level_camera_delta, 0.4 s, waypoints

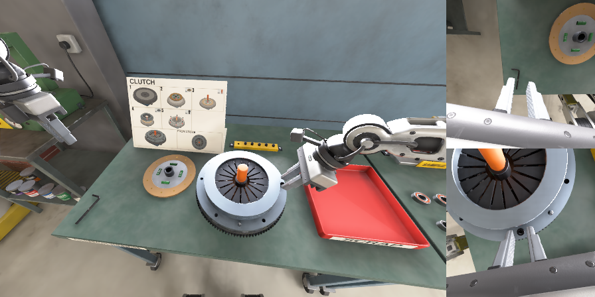R 182 368 234, -40 91 9, 21 0 98, 22. L -419 260 298, 0 100 0, 94 -1 -34, 22. Base. Head 0 45. Camera 492, 0 71 71, 100 0 0

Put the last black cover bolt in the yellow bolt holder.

R498508500500500500500 L500499500 B500500500
